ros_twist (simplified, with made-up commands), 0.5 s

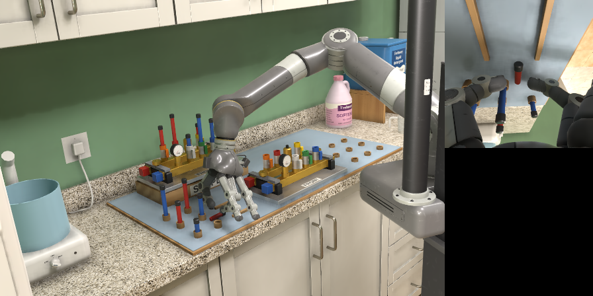R 304 527 918, -18 25 -95, -91 -41 7, 33, tips 0 -32 158, 30 124 157, 0 24 160, -30 124 157. Camera -887 789 1502, 92 -23 -31, -27 -96 -9

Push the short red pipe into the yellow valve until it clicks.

twist: {linear: {x: 0.001, y: -0.001, z: -0.034}, angular: {x: 0.00, y: 0.00, z: 0.00}}
gripper: {position: 0.020}
thumb: {thumb_x: 0.000, thumb_y: 0.010, thumb_z: -0.002}
index: {index_x: 0.000, index_y: -0.003, index_z: 0.003}
middle: {middle_x: 0.000, middle_y: -0.008, middle_z: -0.003}
ring: {ring_x: 0.000, ring_y: -0.002, ring_z: 0.002}
